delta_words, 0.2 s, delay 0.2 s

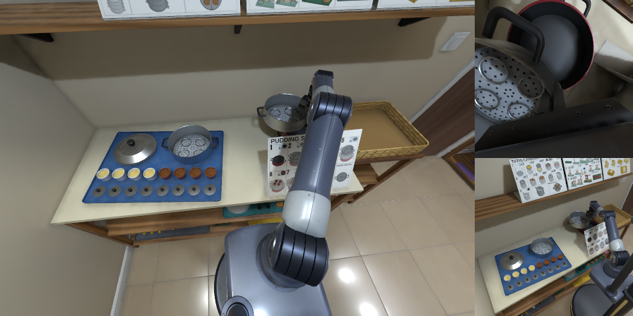R 354 628 688, 1 100 0, 78 -1 -63, 4. Base. Head -6 54. Camera 1593, 0 81 58, 100 0 0

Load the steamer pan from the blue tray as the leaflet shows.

R left 1 up 1 tipaway 1 tipleft 1 close 4 B498455502 E500500
